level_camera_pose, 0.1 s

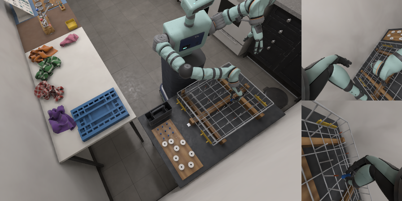R 458 1071 515, -24 94 -25, 72 0 -70, 4, tips 13 30 104, 20 47 106, 5 45 104. L 474 735 670, 0 100 0, -35 0 94, 81, tips 13 10 103, 18 -89 104, 3 -90 105. Base. Camera 2101, -9 89 44, 100 10 0
R615768379476594475572500430004t500500500i500500500m500500500 L619684418500600500465500594081t500500500i500500500m500500500 B500500500

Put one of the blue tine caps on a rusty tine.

R615771379476594475572500431000t501503499i499497499 L618684417500600500465500594081
